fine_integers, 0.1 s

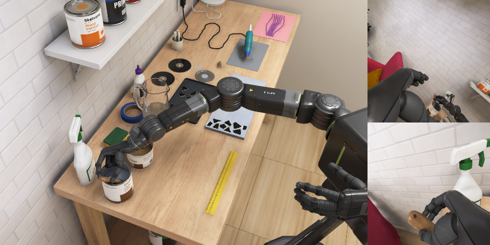R 755 -358 1044, 52 58 -62, 73 -68 -2, 23, tips 15 24 124, 24 62 126, 6 62 125, -10 43 56, -22 42 51. L 334 73 1369, 26 -94 -21, -96 -24 -11, 96, tips 15 12 123, 21 -106 124, 4 -106 125, -13 -107 122, -28 -104 102. Camera 815 420 2055, -28 -64 -71, -92 39 1
75498,-35775,104390,-23396,-9958,-11115,2339,1460,2366,12443,2398,6242,12567,630,6167,12520,-998,4326,5575,-2215,4209,5086,33441,7305,136852,15326,-13127,13455,9600,1501,1195,12310,2112,-10563,12425,398,-10616,12531,-1257,-10692,12153,-2815,-10435,10223

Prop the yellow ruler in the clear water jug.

75740,-35508,103541,-23693,-10090,-10723,807,1749,4552,11846,2181,4942,12147,581,5260,12119,-1027,4258,5601,-2158,4168,5086,33442,7292,136858,15316,-13131,13476,9600,1500,1194,12310,2112,-10562,12425,398,-10616,12531,-1257,-10692,12153,-2815,-10435,10223
